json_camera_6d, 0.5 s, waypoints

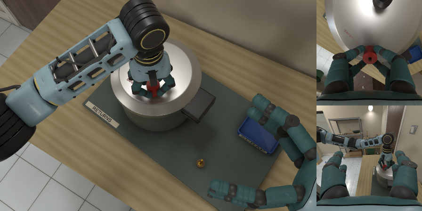R 110 56 375, -86 -42 30, 51 -78 36, 112, tips 19 -66 131, 19 66 131, -19 66 131, -19 -66 131. L -13 -46 670, 4 40 92, 98 -19 4, 17, tips 19 17 131, 19 -17 131, -19 -12 131, -19 14 131. Base. Camera 807, -5 -40 -92
{"right": {"position": [0.110, 0.056, 0.375], "rotation": [-0.084, -0.463, -0.882, 0.511, -0.780, 0.360], "gripper": 0.112, "thumb": [0.019, -0.066, 0.131], "index": [0.019, 0.066, 0.131], "middle": [-0.019, 0.066, 0.131], "ring": [-0.019, -0.066, 0.131]}, "left": {"position": [-0.013, -0.046, 0.670], "rotation": [-0.191, -0.896, 0.401, 0.981, -0.193, 0.037], "gripper": 0.017, "thumb": [0.019, 0.017, 0.131], "index": [0.019, -0.017, 0.131], "middle": [-0.019, -0.012, 0.131], "ring": [-0.019, 0.014, 0.131]}, "base": [0.000, 0.000, 0.000]}

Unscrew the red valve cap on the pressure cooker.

{"right": {"position": [0.110, 0.056, 0.375], "rotation": [-0.085, -0.462, -0.883, 0.511, -0.781, 0.359], "gripper": 0.112, "thumb": [0.019, -0.066, 0.131], "index": [0.019, 0.066, 0.131], "middle": [-0.019, 0.066, 0.131], "ring": [-0.019, -0.066, 0.131]}, "left": {"position": [-0.014, -0.046, 0.670], "rotation": [-0.191, -0.896, 0.401, 0.981, -0.193, 0.037], "gripper": 0.000, "thumb": [0.019, 0.007, 0.129], "index": [0.019, -0.004, 0.128], "middle": [-0.019, 0.000, 0.127], "ring": [-0.019, 0.002, 0.128]}, "base": [0.000, 0.000, 0.000]}
